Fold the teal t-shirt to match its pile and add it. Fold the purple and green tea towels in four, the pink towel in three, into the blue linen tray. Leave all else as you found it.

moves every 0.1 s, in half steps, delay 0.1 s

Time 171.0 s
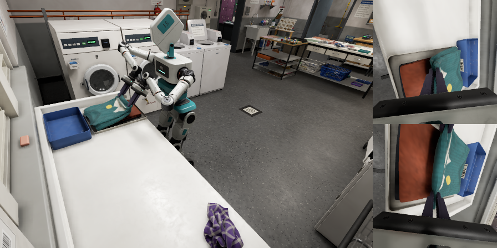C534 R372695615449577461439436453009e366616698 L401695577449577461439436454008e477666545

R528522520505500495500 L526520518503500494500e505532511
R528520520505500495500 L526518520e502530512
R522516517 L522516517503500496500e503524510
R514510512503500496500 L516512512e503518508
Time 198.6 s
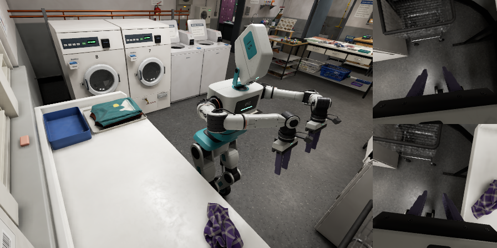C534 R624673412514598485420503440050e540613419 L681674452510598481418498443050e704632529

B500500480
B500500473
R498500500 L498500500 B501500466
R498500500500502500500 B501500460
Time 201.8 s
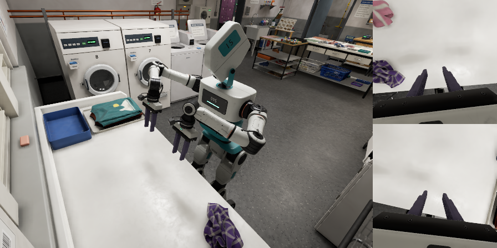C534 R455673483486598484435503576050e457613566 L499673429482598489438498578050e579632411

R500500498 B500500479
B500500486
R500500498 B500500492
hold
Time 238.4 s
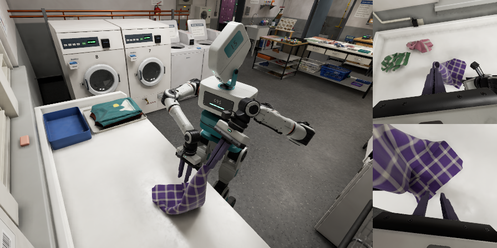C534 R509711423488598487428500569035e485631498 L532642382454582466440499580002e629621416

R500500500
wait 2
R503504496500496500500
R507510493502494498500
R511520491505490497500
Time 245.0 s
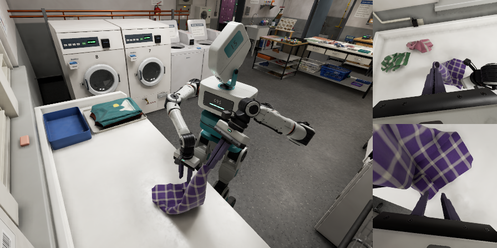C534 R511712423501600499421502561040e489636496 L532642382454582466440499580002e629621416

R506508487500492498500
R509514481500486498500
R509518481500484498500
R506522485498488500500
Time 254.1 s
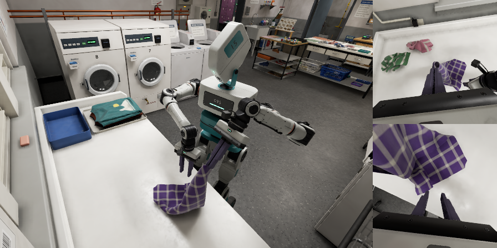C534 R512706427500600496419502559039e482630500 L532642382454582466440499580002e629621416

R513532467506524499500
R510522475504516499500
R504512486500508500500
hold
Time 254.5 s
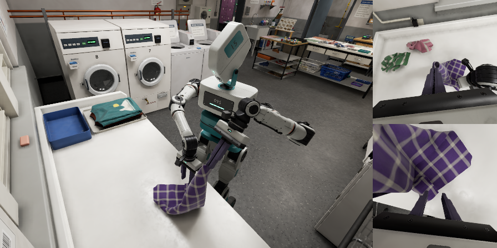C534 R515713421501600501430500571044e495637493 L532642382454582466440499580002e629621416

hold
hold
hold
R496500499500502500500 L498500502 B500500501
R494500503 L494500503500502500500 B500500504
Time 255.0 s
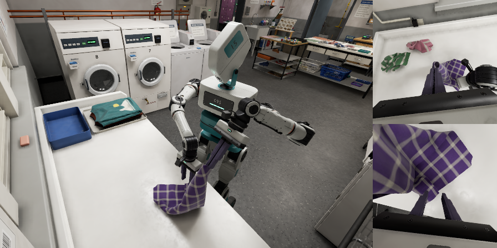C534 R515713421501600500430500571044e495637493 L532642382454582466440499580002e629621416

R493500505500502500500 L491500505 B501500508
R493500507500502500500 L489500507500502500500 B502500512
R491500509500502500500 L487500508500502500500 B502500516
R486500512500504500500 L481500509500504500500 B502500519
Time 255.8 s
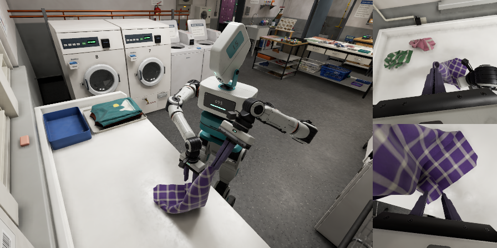C534 R518713419500600500428500570044e490636488 L536642381455582465437499578002e633620418

R475498519502508500500 L468498516500508502500 B502500516
R475500517502506500500 L468500512500506502500 B502500513
R478502513500504500500 L468500510500506500500 B501500509
R482500512500504500500 L475500509 B501500505
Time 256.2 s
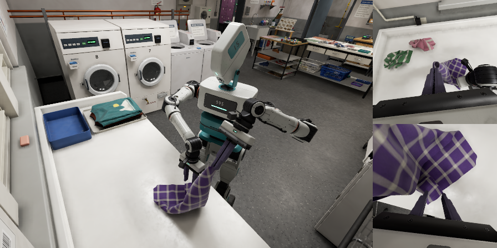C534 R518713419500600500428500570044e486635486 L536642381455582465437499578002e633619420

R484498510500504500500 L479500507500504500500
R487500506500504500500 L483500504
R491500505 L487500504500502500500
R495500503 L494500503
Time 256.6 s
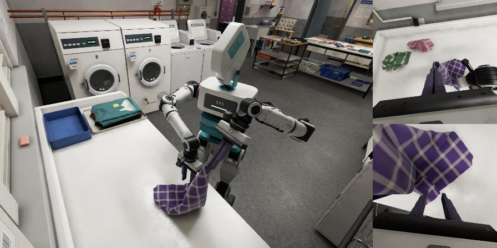C534 R515713420500600500430500571044e482634487 L533642382454582466439499579002e630619420

R498500502
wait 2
R500500500
hold
R502500498
R505504495
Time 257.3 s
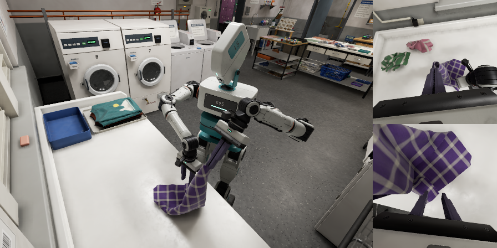C534 R514713420500600500430500571044e482634487 L532642382454582466439499579002e629619419

R510508489
R512512486
R512516486
R508520489
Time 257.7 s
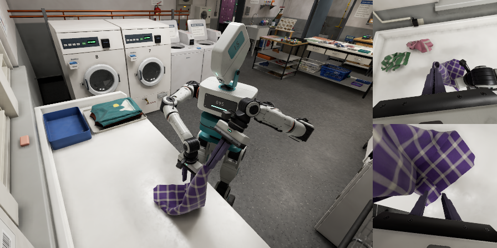C534 R516714418500600500430500571044e485635485 L532642382454582466439499579002e629619419

R505522493
R503520494
R501516496
hold
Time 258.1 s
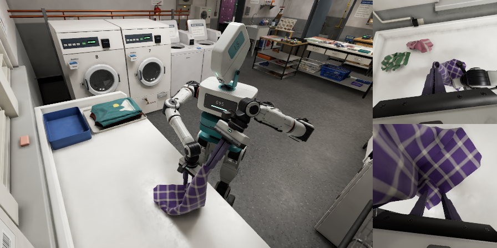C534 R517719416500600500430500571044e487638484 L532642382454582466439499579002e629619419

hold
hold
R500502500
R500508500
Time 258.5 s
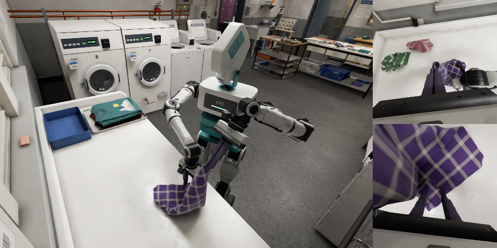C534 R517720416500600500430500571044e487639484 L532642382454582466439499579002e629619419

R500514502
R500512500
R500512500
hold
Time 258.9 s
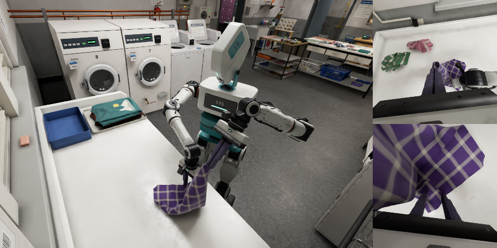C534 R517721416500600500430500571044e488640484 L532642382454582466439499579002e629619419

hold
R500510502
R500508502
hold
hold
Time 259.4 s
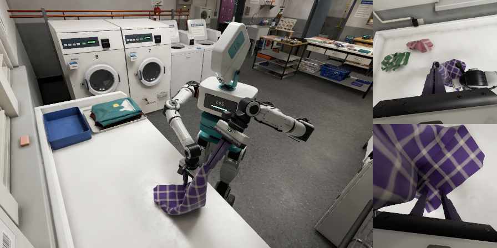C534 R517721416500600500430500571044e488640484 L532642382454582466439499579002e629619419

hold
hold
hold
R500508500500500500493
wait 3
R500510500500500498495
hold
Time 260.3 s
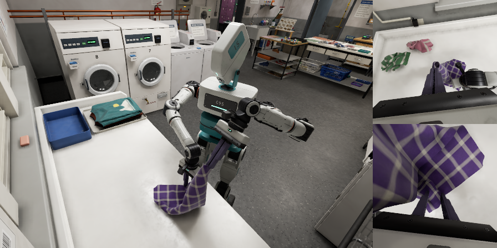C534 R517721416500600500430500571037e488640484 L532642382454582466439499579002e629619419

hold
hold
R502508500500500500494
hold
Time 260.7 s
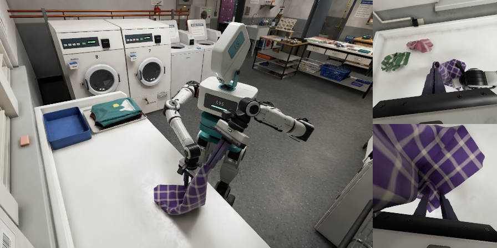C534 R517721416500600500430500571032e488640484 L532642382454582466439499579002e629619419

hold
R500510500
R500510500500500500494
R500508500
hold
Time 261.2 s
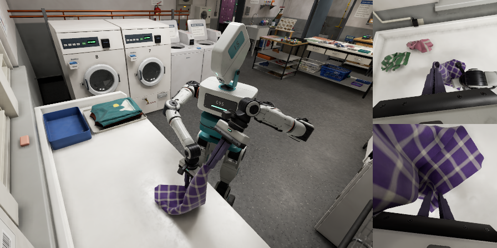C534 R517721416500600500430500571021e488640484 L532642382454582466439499579002e629619419

hold
R500510500500500498494
hold
hold
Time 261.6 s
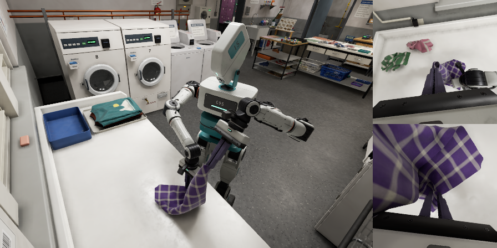C534 R517721416500600500430500572016e488640484 L532642382454582466439499579002e629619419

hold
R500508500500500500494
hold
R500510500500500500496
hold
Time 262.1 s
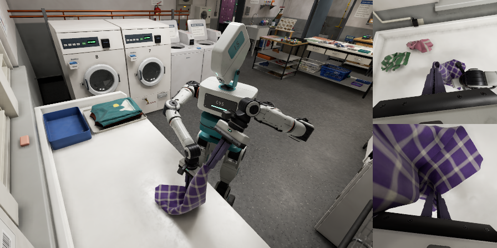C534 R517721416500600500430500572011e488640484 L532642382454582466439499579002e629619419

R500508500
hold
R500510500500500500495
hold
R500508502
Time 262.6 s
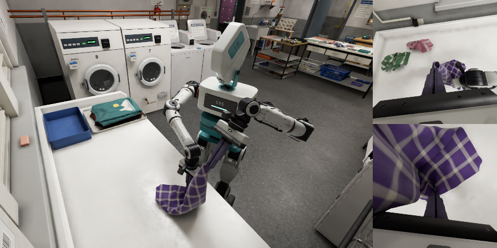C534 R517721416500600500430500572002e488640484 L532642382454582466439499579002e629619419

hold
hold
R500510502
hold
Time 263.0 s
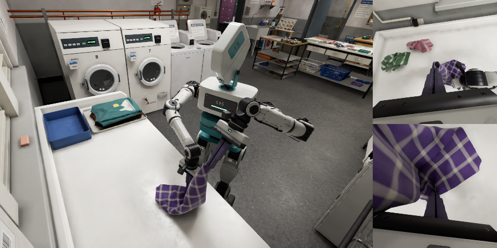C534 R517721416500600500430500572002e487640484 L532642382454582466439499579002e629619419

hold
hold
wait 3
R499494506 L500500500502498500500
R498476512502496500500 L502500502504496503500
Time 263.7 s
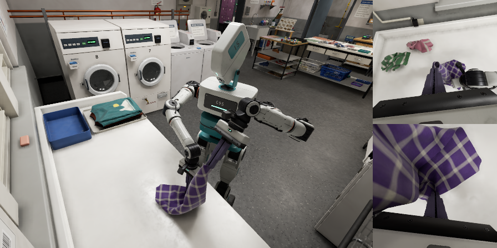C534 R517721416500600500430500572002e487640484 L532642382454582466439499579002e629619419

R494452517500490500500 L505498507505492505500
R489438523498486498500 L509496509509488505500
R484436526496478497500 L509494511513482506500
R480440528494472497500 L509494511517478508500
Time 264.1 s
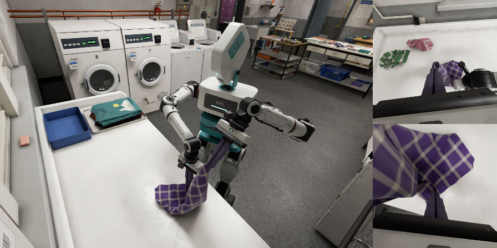C534 R516712420500600499426501567002e482634487 L533641384454582467435494576002e630619420

R476444529494470497500 L508492513519476509500
R474448529494470499500 L510488514519474509500
R472450530494470499500 L508486515519474509500
R470448528494470497500 L508488513519476509500
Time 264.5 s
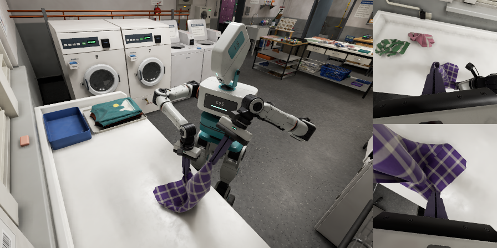C534 R511700426502600494413505549002e471627495 L535639386454584470423480561002e631618420

R470450526494470497500 L508488513519476509500
R473448522494472499500 L511488512519476509500
R473448520492472501500 L511488512519476507500
R473446518490470501500 L511488512519478507500
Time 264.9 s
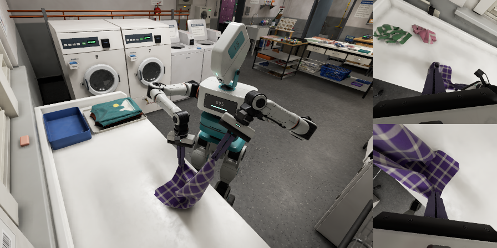C534 R505688432505599489404508528002e463622504 L537637389454584473416467542002e632617420

R473446518490470503500 L509486511517478506500
R471444516490470503500 L511484510517478506500
R472444514490470503500 L511484510519478507500
R470444512490470503500 L511486510519478507500
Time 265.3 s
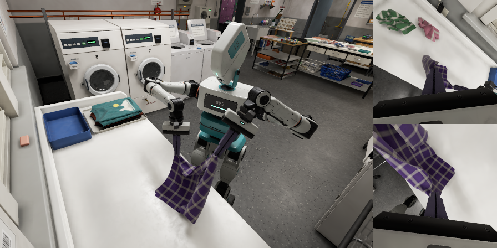C534 R499676436507598482400508505002e457619512 L539633392453585477412458522002e633616421

R470444512490470503500 L511486512519478507500
R470444512490470503500 L511484510517478506500
R470444510490470503500 L511484510517478506500
R470446510490470503500 L509486509519478507500
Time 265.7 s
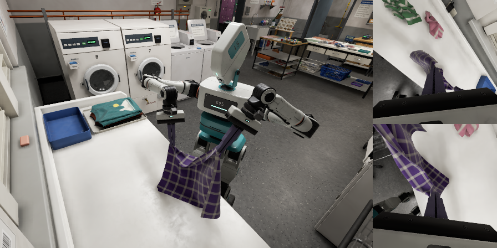C534 R492664438510596475402505482002e453617520 L541630394452586481413452500002e634615421

R472448510488470502500 L509488509520480505500
R473448508488472502500 L509488509518478504500
R473450508489472505500 L509490509517478506500
R475452509489472505500e495488522 L509492509519478507500
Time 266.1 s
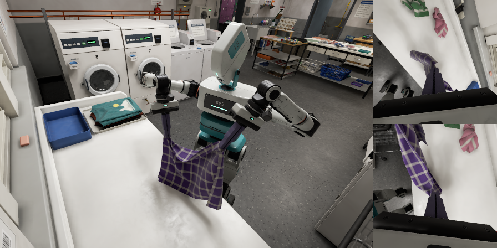C534 R486652440514594469408501460002e450616526 L543627396451586485416449479002e635614422

R479454509487472506500 L509494507522476505500
R477454509487474508500 L507492507520476503500
R477456507487474508500 L507494507520476503500
R479456505487474508500 L507494509520476505500
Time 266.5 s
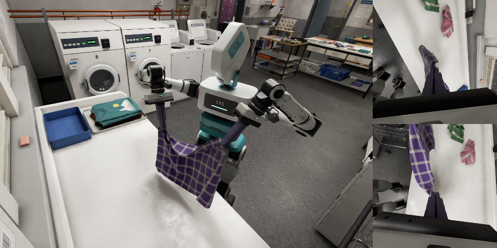C534 R481642442517592464419492442002e449614530 L545626398450586489424451457002e636613422

R479458505487476508500 L507494507520474505500
R481458507485476508500 L507494507522476503500
R481458507485474508500 L507498507522476503500
R479462505487476506500 L505498505520476503500
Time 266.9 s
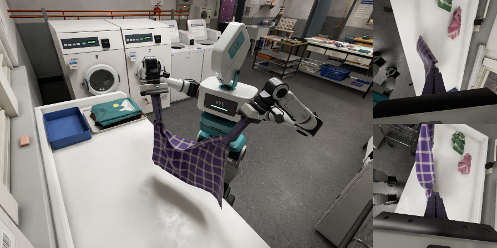C534 R476632444519588457432480429002e448613534 L547624399449586493436457437002e637613423

R486470502489480505500 L505498505516480502500
R490480501493486505500 L504498503512486502500
R496490501495492503500 L502500502
L500500500502498500500
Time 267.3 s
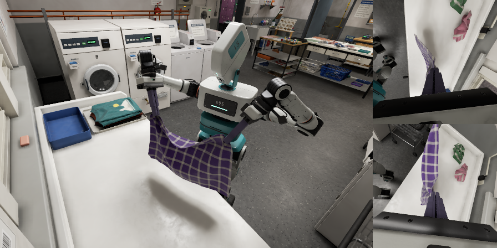C534 R473626444522586453445472422002e448613535 L548624400448585496447464423002e638613423

R500500500 L500500500
hold
hold
hold
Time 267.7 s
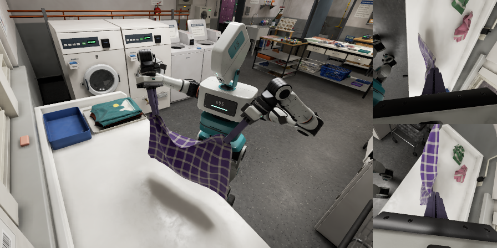C534 R472625445522585453446470421002e448613535 L548624400448585496448465422002e638613423

hold
B500500498
B499500489
B496500474
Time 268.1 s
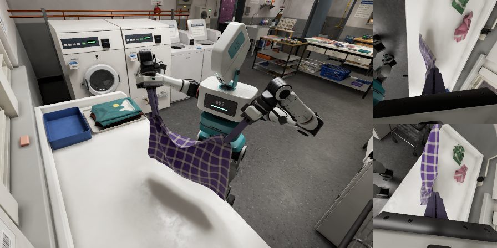C534 R472625445522585453445471422002e448613536 L547624400448585496447465423002e638613423

R497500504 L498500502 B494500457
R497498506 B493500444
L495500503 B492501436
R498500500 B491501432
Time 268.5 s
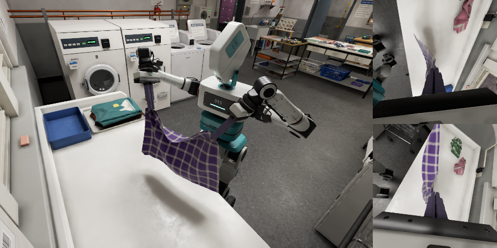C534 R464625460516585450437471429002e450613553 L533624407448585503439465429002e626613418

B491501433
B492500437
B494500446
L500500498 B495500459
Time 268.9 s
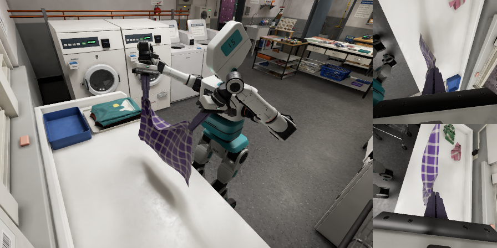C534 R453625487506585448424470443002e458613581 L510624421450585513426465443002e603613414

L503500496 B497500474
R503500496 L505500497500500502500
L503500496
hold
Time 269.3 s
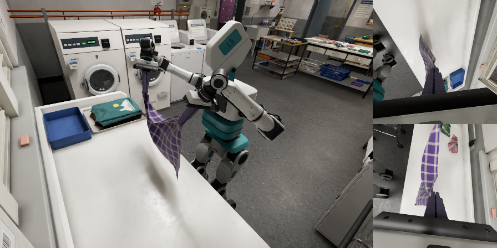C534 R450625499501585448419470450002e463613592 L501624429451585517421465450002e593613413

hold
hold
hold
hold
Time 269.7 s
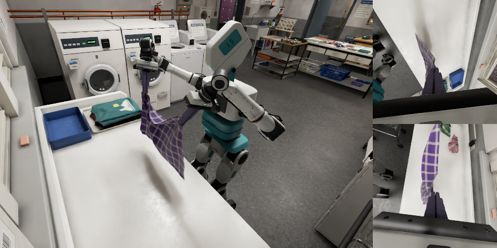C534 R450625498502585448419471449002e463613591 L502624428450585517421464449002e594613413

hold
R505500509502500500500 L508500503500498498500
R512500518504500501500 L519502509501498496500
R518500529504500501500 L528502514501496494500
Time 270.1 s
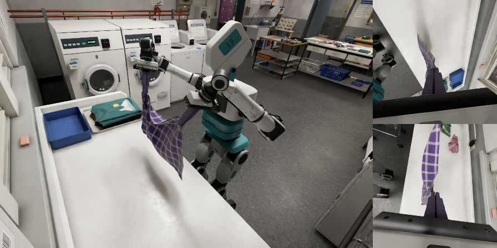C534 R450625499502586448419471449002e463613592 L502624428451585517422465449002e594613413

R523500536506500499500 L536502517499496492500
R523500540508500499500 L540502518499496492500
R523498538508500499500 L538502515501496492500
R520498531506500499500 L531502512501496492500
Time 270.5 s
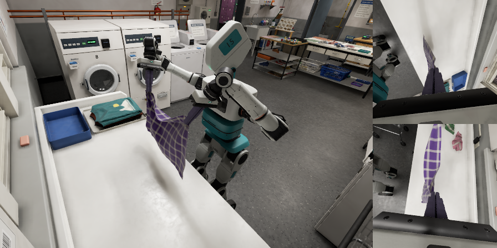C534 R454625505501587451419472448002e464613596 L508625431454587515422468447002e598613412

R513500522504500499500 L521502511501498494500
R506502513 L511502506
R501500504502500500500 L504500501500500498500
hold
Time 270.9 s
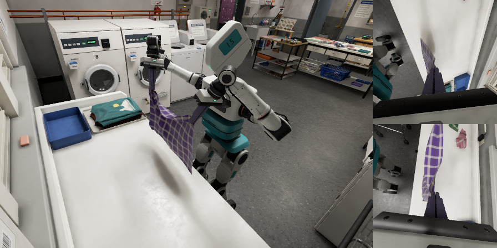C534 R458625511502589455419475447002e464613599 L514625434457589515421472445002e600613412

hold
hold
hold
hold
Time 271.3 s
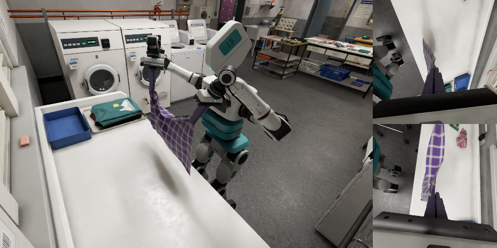C534 R457625511502589455419475447002e464613599 L514625434458590515421472445002e600612412

hold
hold
hold
hold
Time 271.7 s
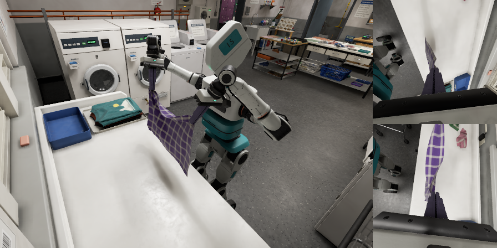C534 R458625511502589455419475447002e464613599 L514625434458589515421472445002e600612412

hold
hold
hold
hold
